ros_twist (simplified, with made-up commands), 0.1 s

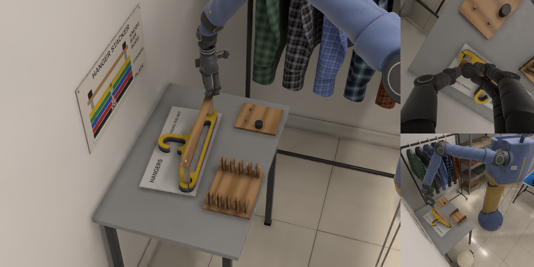R 38 -1072 951, 0 0 -100, 38 92 0, 20, tips 0 -23 176, 15 22 177, -15 19 177. Base. Camera 1211 302 2504, -45 -55 -71, -75 66 -3

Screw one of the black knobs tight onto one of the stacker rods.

twist: {linear: {x: -0.007, y: -0.002, z: 0.001}, angular: {x: -0.04, y: 0.01, z: -2.03}}
gripper: {position: 0.005}
thumb: {thumb_x: 0.000, thumb_y: 0.000, thumb_z: 0.000}
index: {index_x: 0.000, index_y: 0.000, index_z: 0.000}
middle: {middle_x: 0.000, middle_y: 0.000, middle_z: 0.000}
cmd_vel: {linear: {x: 0.000, y: 0.000}, angular: {z: 0.00}}
